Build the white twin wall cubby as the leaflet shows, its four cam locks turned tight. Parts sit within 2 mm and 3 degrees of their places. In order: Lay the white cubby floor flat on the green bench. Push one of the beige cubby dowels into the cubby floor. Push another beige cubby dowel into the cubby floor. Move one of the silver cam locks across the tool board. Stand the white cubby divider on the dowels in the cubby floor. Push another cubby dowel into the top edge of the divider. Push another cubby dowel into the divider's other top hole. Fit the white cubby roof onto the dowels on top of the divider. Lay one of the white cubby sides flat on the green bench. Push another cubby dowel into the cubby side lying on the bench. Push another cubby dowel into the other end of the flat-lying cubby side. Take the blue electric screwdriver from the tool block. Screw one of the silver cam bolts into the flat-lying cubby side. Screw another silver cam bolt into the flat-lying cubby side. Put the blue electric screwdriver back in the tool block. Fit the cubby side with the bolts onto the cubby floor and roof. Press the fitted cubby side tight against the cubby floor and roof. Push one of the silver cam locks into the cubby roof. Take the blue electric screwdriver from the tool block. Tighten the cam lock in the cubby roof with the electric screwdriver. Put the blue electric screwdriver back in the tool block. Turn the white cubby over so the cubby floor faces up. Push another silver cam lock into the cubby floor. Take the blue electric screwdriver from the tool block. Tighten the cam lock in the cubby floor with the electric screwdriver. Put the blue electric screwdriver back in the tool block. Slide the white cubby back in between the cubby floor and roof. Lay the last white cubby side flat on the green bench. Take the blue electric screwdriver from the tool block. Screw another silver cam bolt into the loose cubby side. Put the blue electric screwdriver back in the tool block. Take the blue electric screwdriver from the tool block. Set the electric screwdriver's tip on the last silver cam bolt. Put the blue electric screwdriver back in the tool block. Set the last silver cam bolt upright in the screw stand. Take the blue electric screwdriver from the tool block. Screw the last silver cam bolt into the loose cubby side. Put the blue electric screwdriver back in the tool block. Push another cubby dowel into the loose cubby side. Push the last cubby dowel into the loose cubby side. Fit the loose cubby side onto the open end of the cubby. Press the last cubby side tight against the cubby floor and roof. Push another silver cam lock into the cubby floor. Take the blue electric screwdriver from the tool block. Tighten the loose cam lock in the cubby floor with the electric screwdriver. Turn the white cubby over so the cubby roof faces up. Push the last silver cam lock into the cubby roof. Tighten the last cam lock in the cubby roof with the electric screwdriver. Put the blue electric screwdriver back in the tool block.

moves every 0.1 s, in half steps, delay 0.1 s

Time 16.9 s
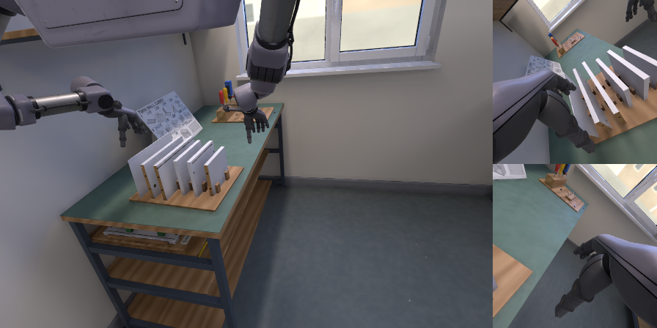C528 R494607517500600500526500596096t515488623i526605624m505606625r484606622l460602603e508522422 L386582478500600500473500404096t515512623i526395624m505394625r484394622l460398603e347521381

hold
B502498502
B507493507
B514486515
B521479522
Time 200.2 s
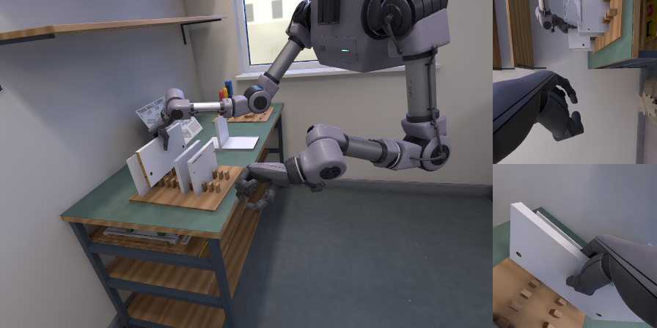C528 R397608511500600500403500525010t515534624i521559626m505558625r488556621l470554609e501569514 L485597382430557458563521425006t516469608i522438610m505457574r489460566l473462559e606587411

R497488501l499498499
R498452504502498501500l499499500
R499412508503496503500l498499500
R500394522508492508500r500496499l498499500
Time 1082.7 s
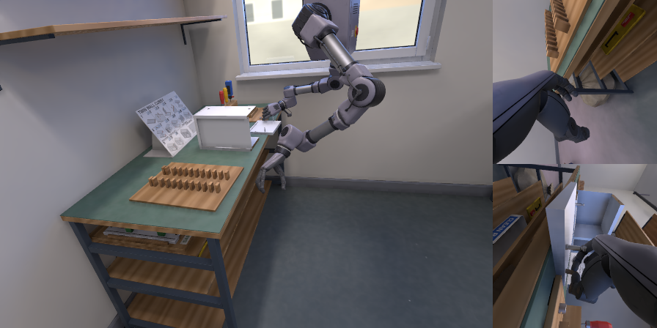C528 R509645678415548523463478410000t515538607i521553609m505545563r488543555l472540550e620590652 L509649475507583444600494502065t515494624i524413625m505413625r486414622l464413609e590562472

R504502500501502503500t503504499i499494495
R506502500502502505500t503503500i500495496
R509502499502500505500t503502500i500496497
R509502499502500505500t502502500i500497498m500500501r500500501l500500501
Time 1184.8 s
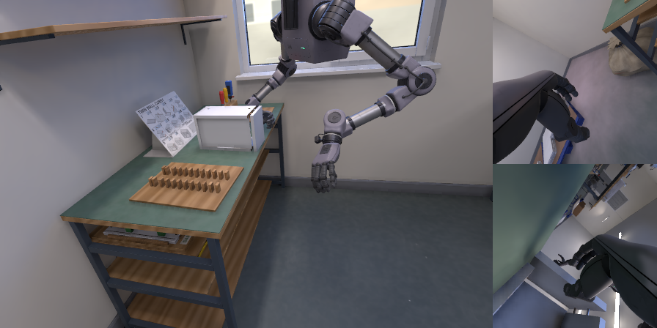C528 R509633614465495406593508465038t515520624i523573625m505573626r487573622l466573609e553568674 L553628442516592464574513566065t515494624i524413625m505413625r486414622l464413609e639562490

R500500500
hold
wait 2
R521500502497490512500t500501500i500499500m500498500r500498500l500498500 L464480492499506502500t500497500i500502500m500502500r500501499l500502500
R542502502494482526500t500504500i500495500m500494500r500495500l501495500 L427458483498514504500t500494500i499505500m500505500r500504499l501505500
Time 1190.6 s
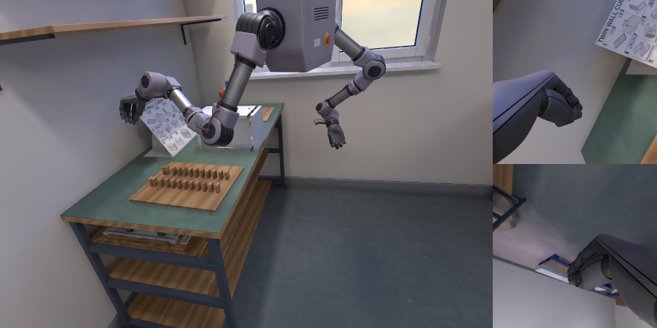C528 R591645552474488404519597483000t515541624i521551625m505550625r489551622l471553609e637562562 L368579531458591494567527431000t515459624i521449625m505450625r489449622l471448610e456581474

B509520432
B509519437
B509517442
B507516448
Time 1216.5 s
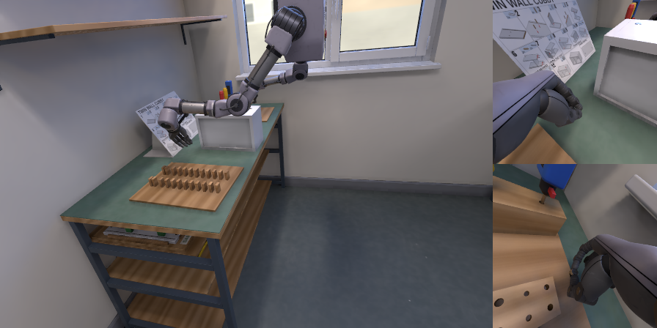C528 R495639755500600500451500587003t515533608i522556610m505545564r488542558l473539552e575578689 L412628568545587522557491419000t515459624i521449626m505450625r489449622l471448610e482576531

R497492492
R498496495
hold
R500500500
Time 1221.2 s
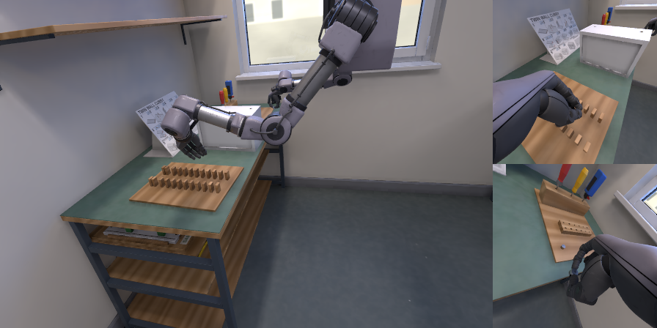C528 R528624668500600501448500585003t516533608i522556609m505545564r488542558l472540552e615574610 L445608489545587521556491417000t515459624i521449626m505450625r489449622l471448610e514576448

R457458420499476502500
R456462419499476502500
R456462419502476501500
R456464419502474501500
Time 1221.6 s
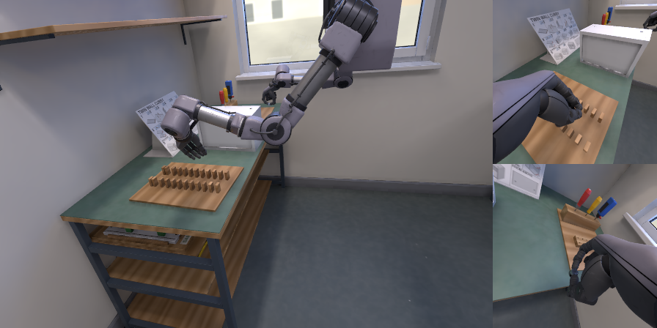C528 R519615651499600501434499575003t515533608i522556609m505545564r488542558l472540552e612580603 L445608489545587521556491417000t515459624i521449626m505450625r489449622l471448610e514576448

R455462416499474502500
R455462416499474502500
R455464416500474500500
R455464416500474500500
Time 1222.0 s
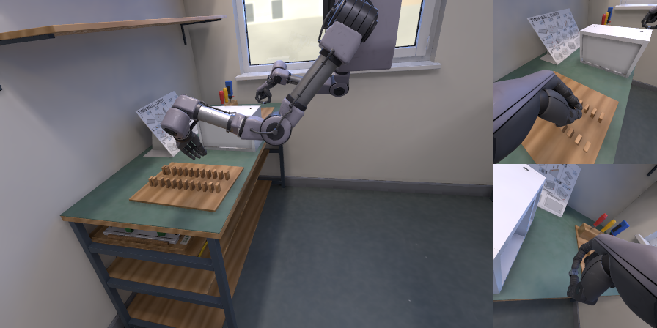C528 R510607633498600502421497561003t515533608i522556609m505545564r488542558l472540552e602587591 L445608489545587521556491417000t515459624i521449626m505450625r489449622l471448610e514576448

R456464419499476502500
R456464419499476502500
R456464419502476501500
R457464420502476501500
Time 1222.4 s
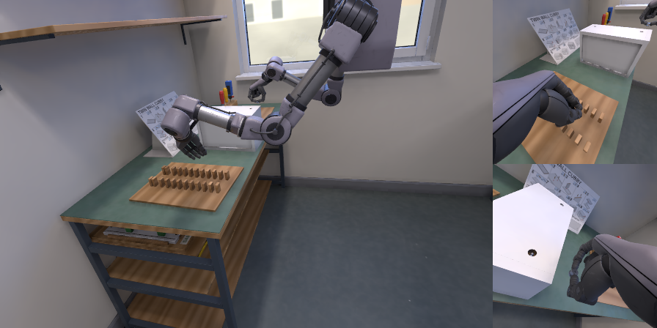C528 R501599615497600502411496546003t515533608i522556609m505545564r488542558l472540552e587592574 L445608489545587521556491417000t515459624i521449626m505450625r489449622l471448610e514576448

R460470425500476500500
R471492449500484500500
R487512475500492500500
R496516490
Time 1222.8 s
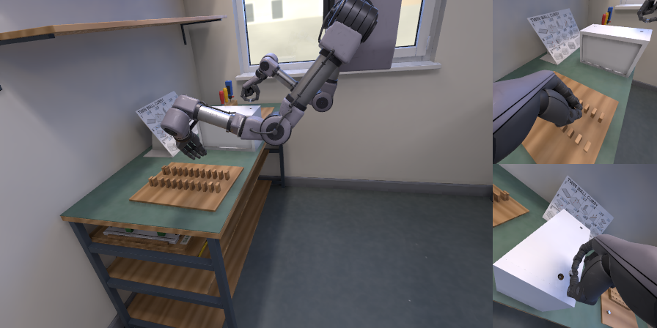C528 R493595602496600503406495533003t515533608i522556609m505545564r488542558l472540552e578591561 L444608489545587521556491417000t515459624i521449626m505450625r489449622l471448610e514576448

R498510495
hold
R500502500
hold
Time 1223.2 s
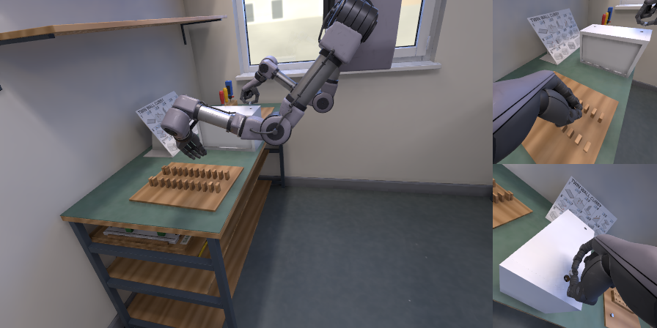C528 R493597601496600503405495532003t515533608i522556609m505545564r488542558l472540552e578591560 L444608489545587521556491417000t515459624i521449626m505450625r489449622l471448610e514576448

hold
hold
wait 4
R499500502500498500500
hold
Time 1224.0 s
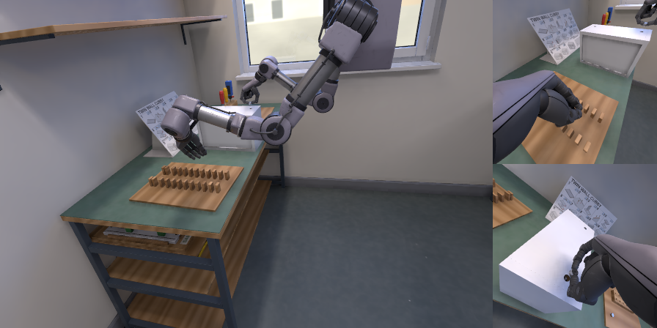C528 R493597601496600502405496532003t515533608i522556609m505545564r488542558l472540552e578591560 L444608489545587521556491417000t515459624i521449626m505450625r489449622l471448610e514576448

hold
hold
R500510500499500497500
R502518501
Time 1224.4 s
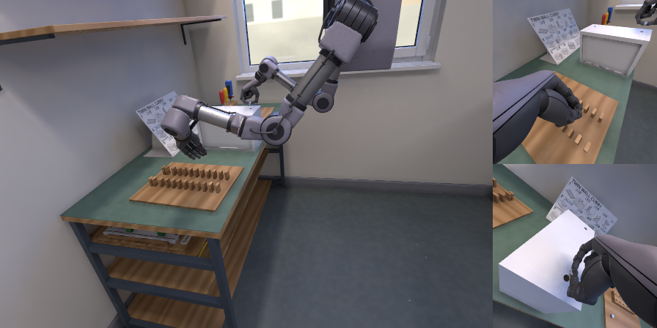C528 R493598601497600502405496531003t515533608i522556609m505545564r488542558l472540552e578591561 L444608489545587521556491417000t515459624i521449626m505450625r489449622l471448610e514576448

R502522501500500496500
R503520499500500496500
R500514500500500496500
R499508502
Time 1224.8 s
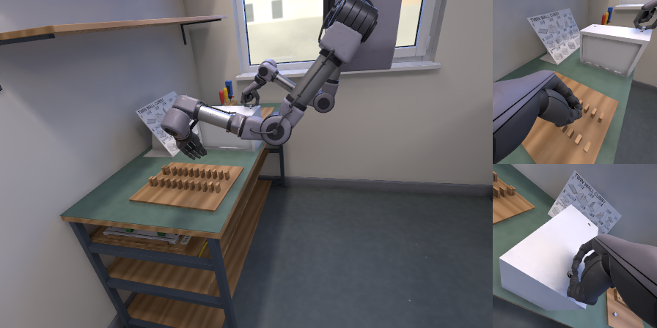C528 R493602601500600502405499531003t515533608i522556609m505545564r488542558l472540552e579592560 L444608489545587521556491417000t515459624i521449626m505450625r489449622l471448610e514576448

R498504504
hold
R499502502
R497502501
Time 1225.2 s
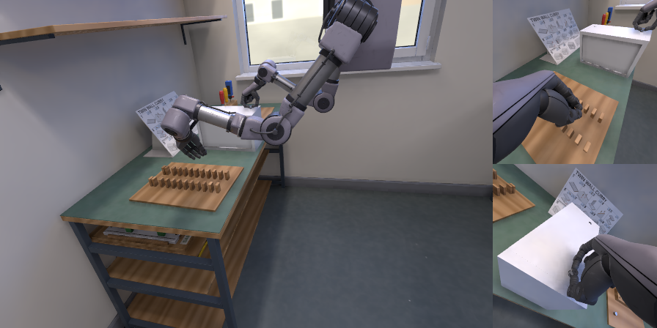C528 R493603602500600502405500531003t515533608i522556609m505545564r488542558l472540552e579592561 L444608489545587521556491417000t515459624i521449626m505450625r489449622l471448610e514576448

R499502502
R500502500
R500502500
hold
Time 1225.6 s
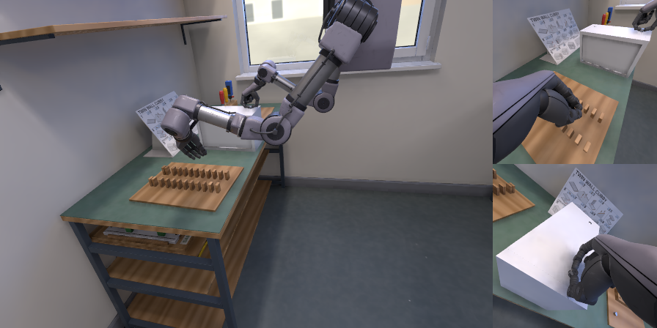C528 R493603602500600502405500531003t515533608i522556609m505545564r488542558l472540552e579592561 L444608489545587521556491417000t515459624i521449626m505450625r489449622l471448610e514576448

hold
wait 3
R501502498
hold
R502500501
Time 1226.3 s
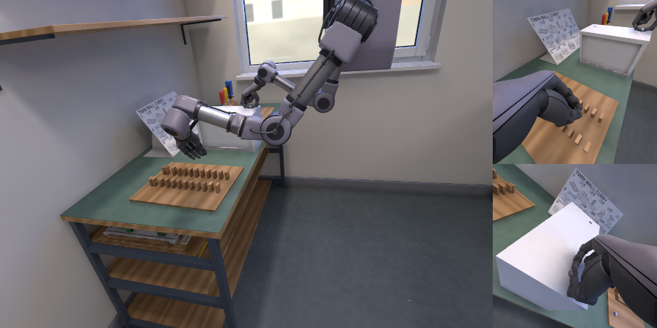C528 R493604602500600502405500531003t515533608i522556609m505545564r488542558l472540552e579592561 L444608489545587521556491417000t515459624i521449626m505450625r489449622l471448610e514576448

R501500503
hold
R499500502
R499502502
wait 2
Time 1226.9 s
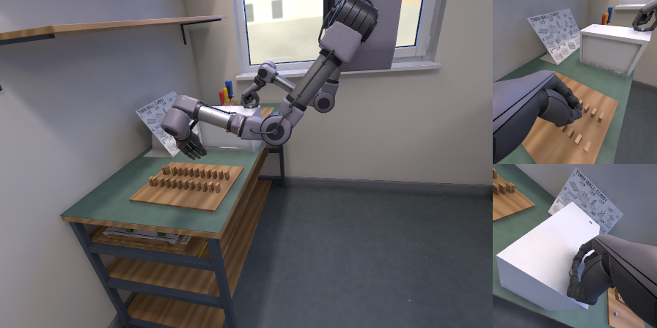C528 R493604602500600502405499531003t515533608i522556609m505545564r488542558l472539553e579592561 L444608489545587521556491417000t515459624i521449626m505450625r489449622l471448610e514576448

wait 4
Rt502510496i499492496m500500501r500500501l500499501
R499500502t502510495i499491495
Rt501503499i500497499r500500501l500500501
Rt500499500i500501500m500500499r500500499l500501499
Rm500500499r500500499
Rt500499500i500502500
Rt500499500
Rt500497500i500503500
Rt500493501i501508500m500499503r500499502l500499502
Rt500493500m500499506r500499505l500499504
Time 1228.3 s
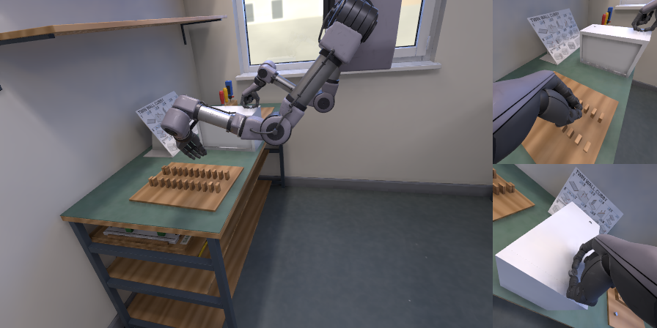C528 R493604602500600502405500531007t515529608i522559609m505545564r488542558l472540552e579592561 L444608489545587521556491417000t515459624i521449626m505450625r489449622l471448610e514576448

Rt500496500m500499507r500499506l500499505
Rm500500506r500499506l500499504
Rt500502500m500500504l500499503
Rm500500503l500499502
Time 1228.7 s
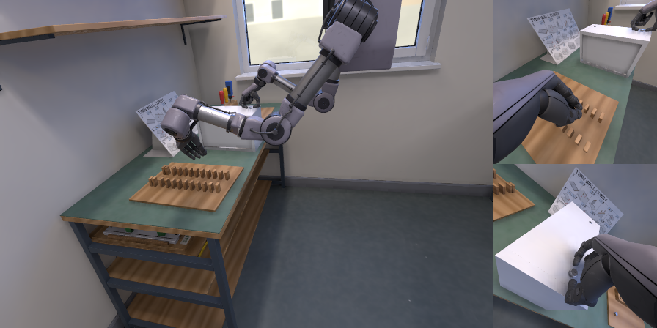C528 R493604602500600502405500531015t515524609i523566609m505543572r489540564l473539557e579592561 L444608489545587521556491417000t515459624i521449626m505450625r489449622l471448610e514576448

Rt500502500r500500501l500499502
hold
R500498500
R504484500499500497500
R509472499496500494500
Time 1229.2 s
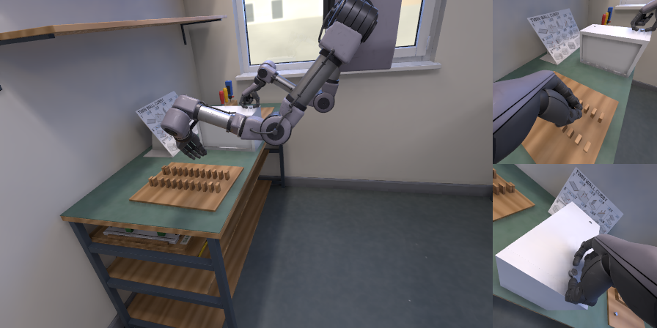C528 R493603602501600502405500531013t515526609i523566609m505543574r489540566l473537560e579592561 L445608489545587521556491417000t515459624i521449626m505450625r489449622l471448610e514576448

R520476499493500486500
R527488498489500478500
R520500498492500482500
R509510499
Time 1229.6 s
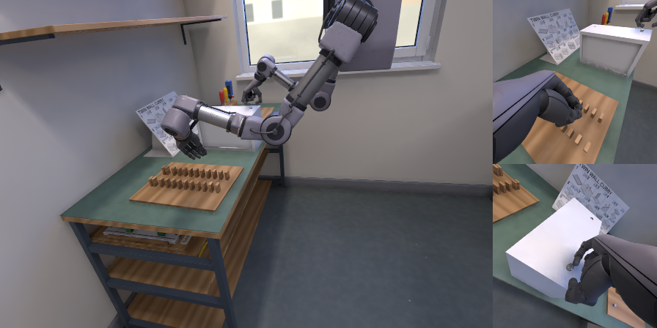C528 R498599602512599496406513531013t515526609i523566609m505543574r489540566l473537560e575590565 L444608489545587521556491417000t515459624i521449626m505450625r489449622l471448610e514576448

R503516499
R500516500
R500516500
R500516500
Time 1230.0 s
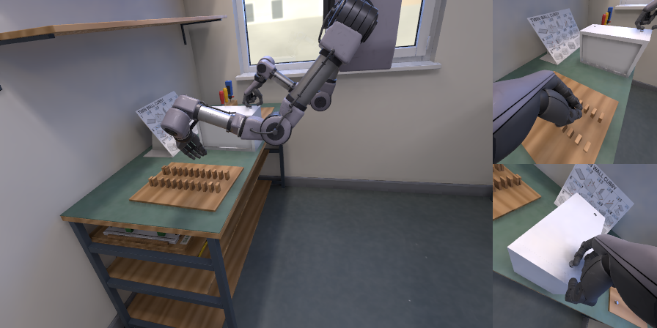C528 R498603602513599496406514531013t515526609i523565609m505543574r489540566l473537560e577591565 L444608489545587521556491417000t515459624i521449626m505450625r489449622l471448610e514576448

Ri500501501
hold
R503506499
Ri500502503
R503502499i500503503
R503486499
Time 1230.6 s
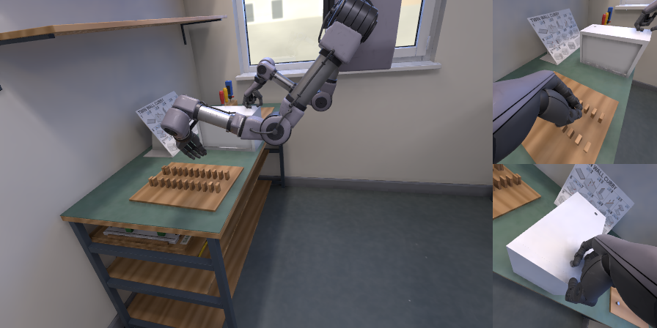C528 R498603602512599496406513531012t515527609i522564609m505543574r489540566l473537560e577591565 L444608489545587521556491417000t515459624i521449626m505450625r489449622l471448610e514576448

R503470499
R500460500
R497464501i500499499
R500474500
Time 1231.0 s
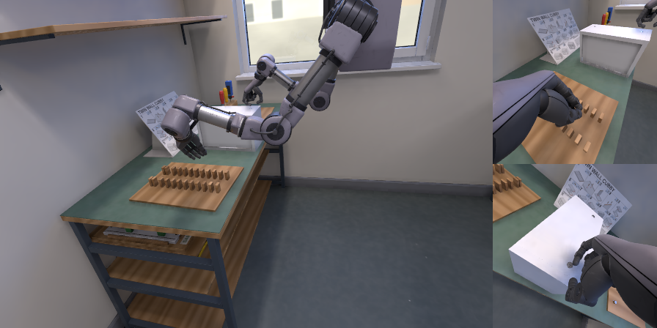C528 R499597601513599496406513531014t515527609i523567611m505543574r489540566l473537560e574590566 L444608489545587521556491417000t515459624i521449626m505450625r489449622l471448610e514576448

R500486500
R500494500
hold
hold
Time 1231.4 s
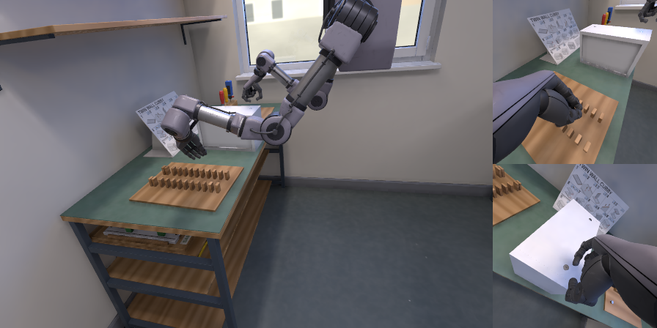C528 R498594601513599496406514531013t515527609i523566610m505543574r489540566l473537560e573589566 L444608489545587521556491417000t515459624i521449626m505450625r489449622l471448610e514576448

R500500500
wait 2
Rt500500501i500501502m500500501
Rt500494508i501509510m500501512r500499505l500500501
Rt499480515i502524516m500512533r500502526l501497514
Rt500467514i503532512m500541547r498529551l499511539
Rt500470507i502528504m500555539r496557550l492543547
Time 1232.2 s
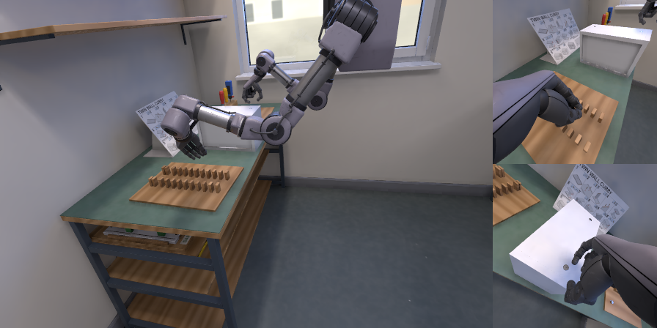C528 R498594601513599496406514531036t515515620i524583624m505547597r489538582l474535568e573589566 L444608489545587521556491417000t515459624i521449626m505450625r489449622l471448610e514576448

Rt501481500i501513499m500546518r495558530l487564529
Rt500491498i501506499m500528503r497535507l489551507
Rm500513499r498517498l495525495
Rr499510498l498507497
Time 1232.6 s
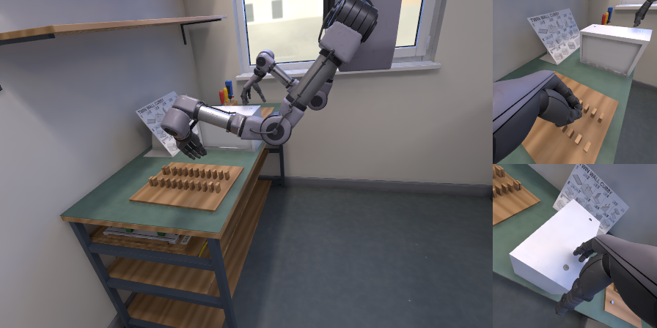C528 R498594601513599496406514531096t515489623i526604625m505602626r485598623l462595606e573589566 L444608489545587521556491417000t515459624i521449626m505450625r489449622l471448610e514576448

Rl499505498
R495484517503500503500t500503501i499493501m500496500r500497499l500501500
R486454549511502509500t500507501i499490501m500492500r501491500l501496502
R481432572518502514500t500510502i499488501m500489500r501488500l502493504
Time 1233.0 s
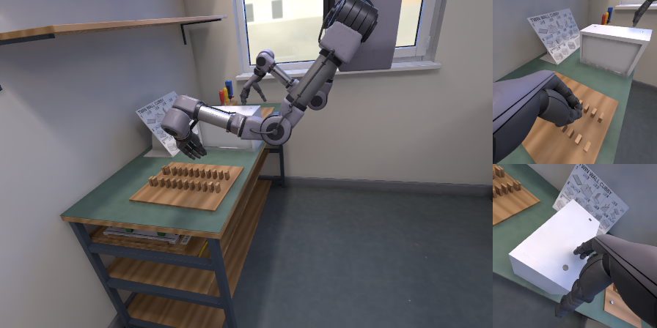C528 R498592604511599498406512531096t515489623i525601625m505604625r484603622l461600604e572588571 L445608488545587521556491417000t515459624i521449626m505450625r489449622l471448610e514576448

R480426580520502515500t500511501i499490500m500489500r501489500l502492504
R481428579520502515500t500510500i500496500m500489500r501490500l502492503
R479430576518502514500t500510500i500496500m500495500r500495500l501496502
R479430576517502516500t500503500i500496500m500495500r500497500l501497501
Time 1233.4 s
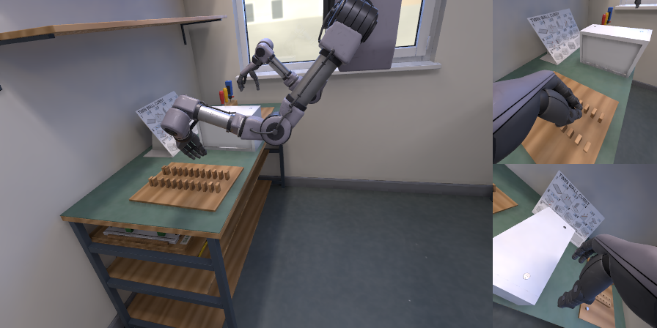C528 R493576621501599512406497534073t515502625i524590626m505590625r485589622l463590609e569583587 L444608489545587521556491417000t515459624i521449626m505450625r489449622l471448610e514576448

R479428578519502517500t500503500l501497501
R480428580522502515500t500504500i500499500m500498500
R479430578520502515500t501518499i500493500m500495499r500499500
R479430576520504515500t500499500i500499500m500499500
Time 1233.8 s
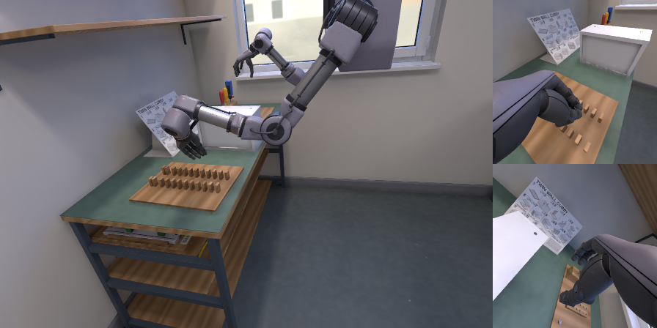C528 R488561639490596526408481533064t515508625i524587626m505587625r486587622l464586610e568575601 L444608489545587521556491417000t515459624i521449626m505450625r489449622l471448610e514576448

R479432576520504515500t500497500
R479432576519502517500i500503500
R481430577519502517500m500501500
R486444561516502513500
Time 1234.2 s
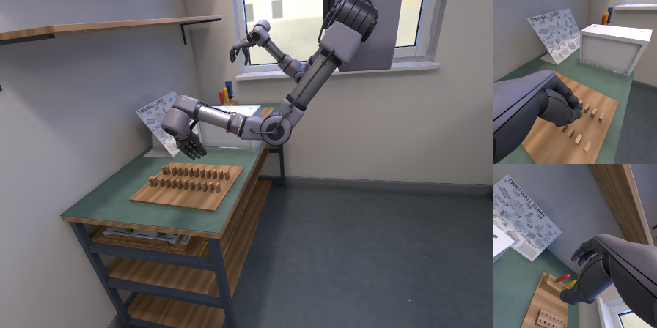C528 R482546656480590539411467532063t515508625i524586626m505586625r486587622l464585610e566566611 L444608489545587521556491417000t515459624i521449626m505450625r489449622l471448610e514576448

R492474529
R498496506
hold
hold
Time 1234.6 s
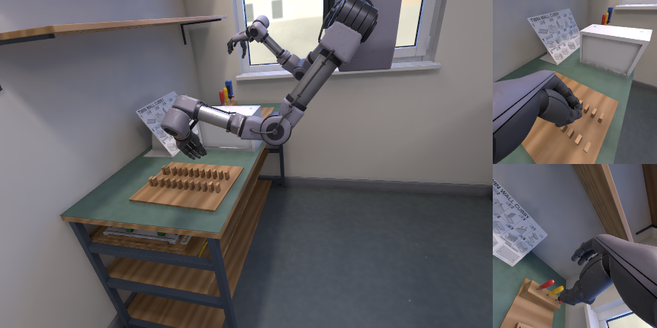C528 R481540662477587543413461530063t515508625i524586626m505586625r486587622l464585610e566564612 L445608489545587521556491417000t515459624i521449626m505450625r489449622l471448610e514576448

B502498500
B506492500
B513484500
B520475500
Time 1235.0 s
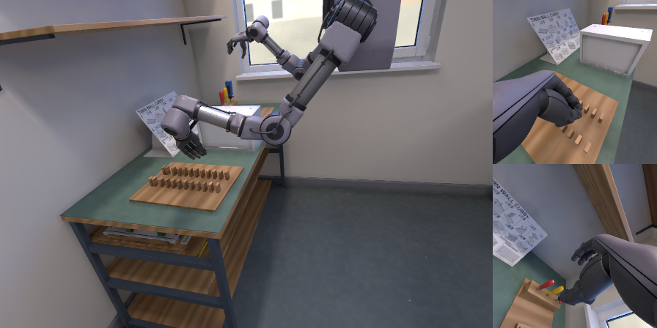C528 R480541664476587543413461530064t515508625i524586626m505586625r486587622l464585610e564565616 L444608491545587521556491417000t515459624i521449626m505450625r489449622l471448610e512576452

B526467500
B531460500
B535455499
B538451499
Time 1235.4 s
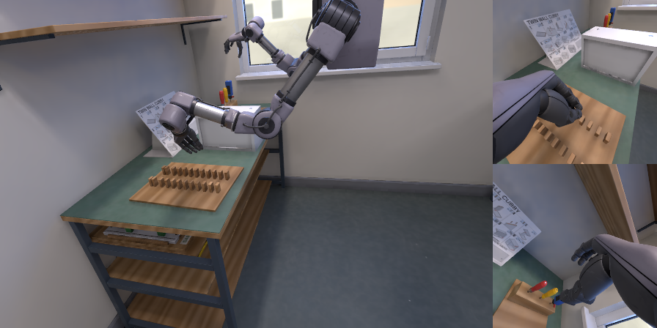C528 R473540682476587544413461530064t515508625i524586626m505586625r486587622l464585610e557565635 L437608509545587521556491417000t515459624i521449626m505450625r489449622l471448610e505576471

B541448500
B543446500
B542447499
B541448499
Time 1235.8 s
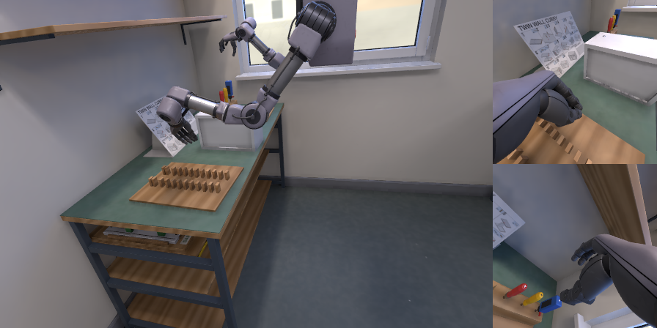C528 R463540709477587544413461530064t515508625i524586626m505586625r486587622l464585610e547565663 L426608536545587521555491417000t515459624i521449626m505450625r489449622l471448610e494576498

B538452500
B535456500
B530462500
B525468500
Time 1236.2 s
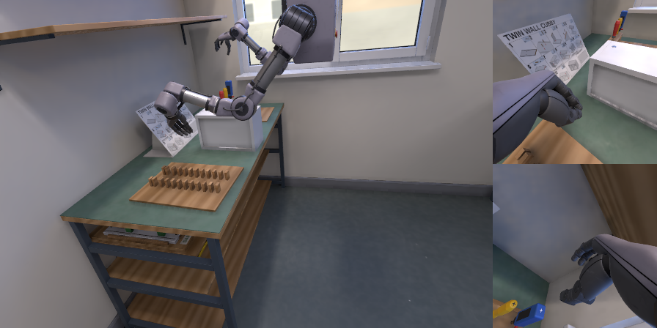C528 R454540733477587544413461531064t515508625i524586626m505586625r486587622l464585610e538565685 L417608560545587521555491417000t515459624i521449626m505450625r489449622l471448610e485576521

B519475500
B513483500
B507492500
hold
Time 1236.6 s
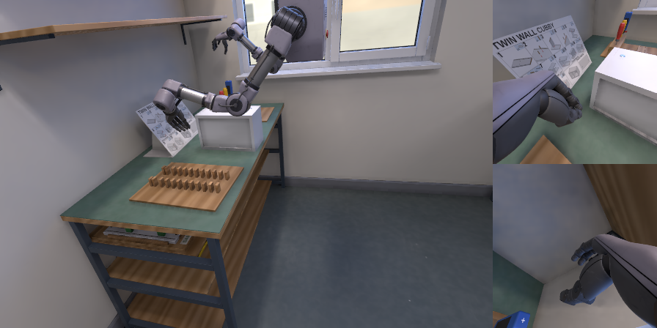C528 R450540745477587544413461531064t515508625i524586626m505586625r486587622l464585610e534564695 L413608572545587521555491417000t515459624i521449626m505450625r489449622l471448610e481576531

hold
hold
hold
hold
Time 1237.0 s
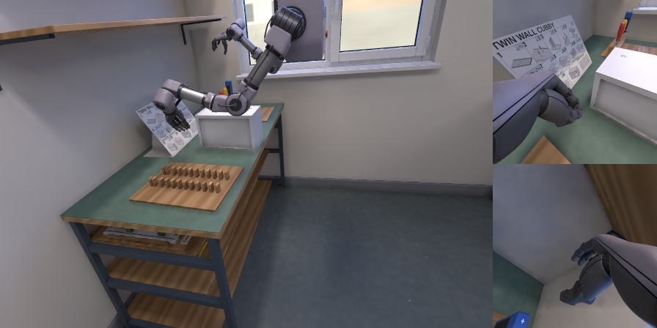C528 R449540744477587544413461531064t515508625i524586626m505586625r486587622l464585610e534565695 L413608571545587521555491417000t515459624i521449626m505450625r489449622l471448610e482576530

hold
R504544512488494493500
R507586525476490486500
R512604529470488483500
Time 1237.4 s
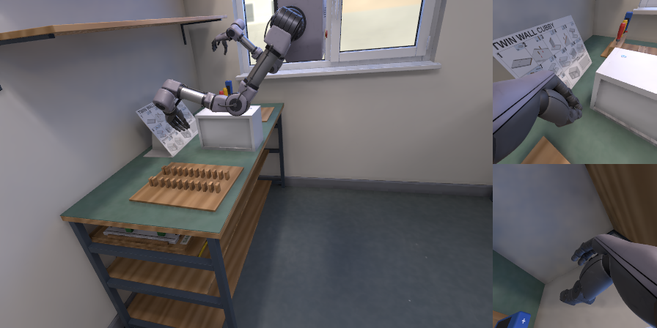C528 R450547746479590538411467530064t515508625i524586626m505586625r486587622l464585610e538564697 L412608571545587521555491417000t515459624i521449626m505450625r489449622l471448610e482576530

R510604528470486483500
R510608528470486483500
R510602528470488483500
R509594525474488485500
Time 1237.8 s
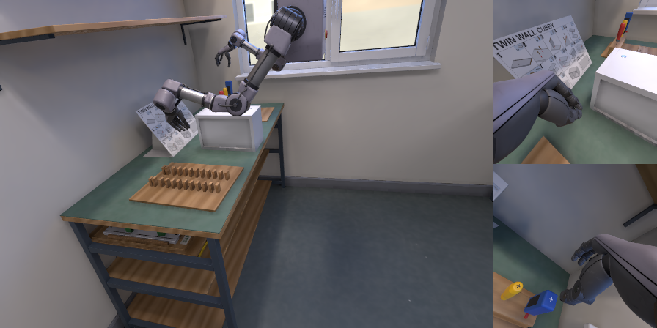C528 R452570751489598515405485527064t515508625i524586626m505586625r486587622l464585610e543562702 L413608572545587521555491417000t515459624i521449626m505450625r489449622l471448610e482576530

R508584523477490486500
R505558515484494491500
R501530507492496494500
R500512504
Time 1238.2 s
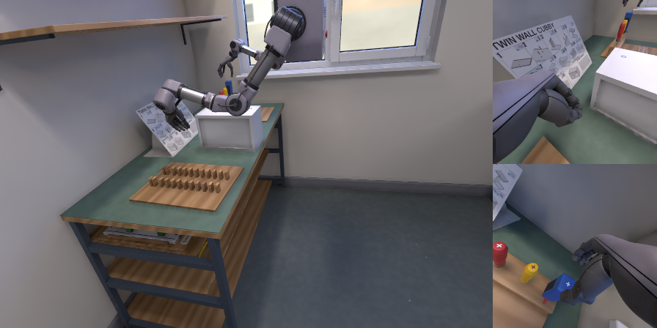C528 R454585755497600500402497522064t515508625i524586626m505586625r486587622l464585610e539559702 L413608572545587521555491417000t515459624i521449626m505450625r489449622l471448610e482576530

hold
R502500501500500500500
hold
R500500500
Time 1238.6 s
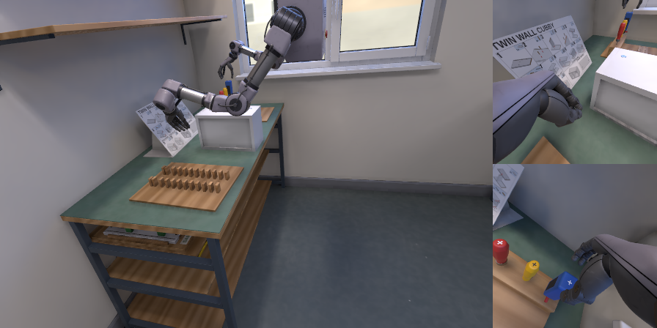C528 R454586755498600499402498521064t515508625i524586626m505586625r486587622l464585610e539559702 L413608572545587521555491417000t515459624i521449626m505450625r489449622l471448610e482576530

hold
hold
R500522500
R500542500
R500554500
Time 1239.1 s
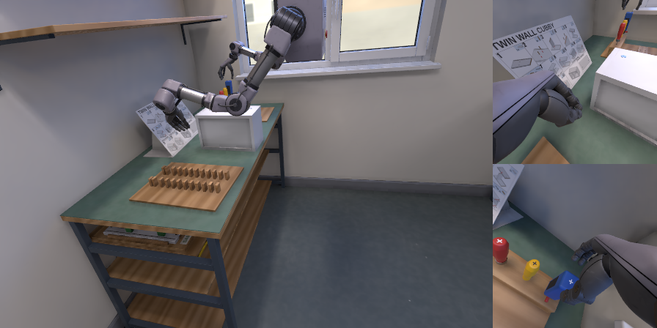C528 R454590755498600499402498521064t515508625i524586626m505586625r486587622l464585610e539560701 L413608572545587521555491417000t515459624i521449626m505450625r489449622l471448610e481576530

R500550500
R500550500
R502552501
R502552501
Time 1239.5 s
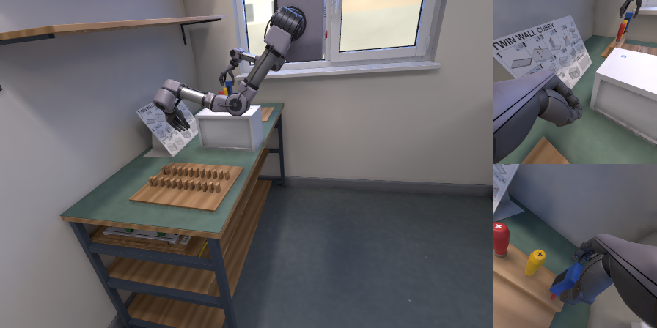C528 R454601755498600499402498521064t515508625i524586626m505586625r486587622l464585610e539563699 L413608572545587521555491417000t515459624i521449626m505450625r489449622l471448610e481576530

R500546500
R498528499
R500510500
hold
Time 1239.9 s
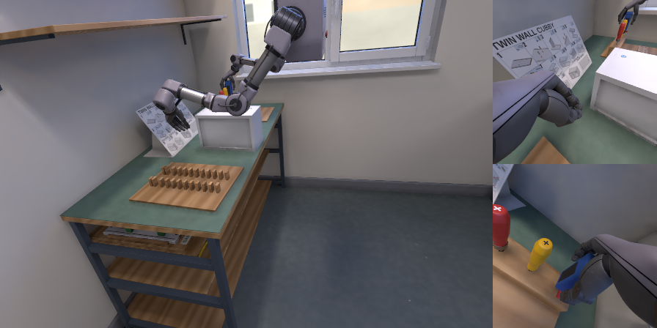C528 R454608755498600499402498521064t515508625i524586626m505586625r486587622l464585610e538564698 L413608572545587521555491417000t515459624i521449626m505450625r489449622l471448610e482576530

hold
Ri500499500m500498500r500498500
Rt500504500i500496500m500495500r500495500l500498499
Rt500507500i499492500l501495499
Rt500509500i500496500m500495500r500495500l502493499
Rt500503500i500496500m500495500r500495500
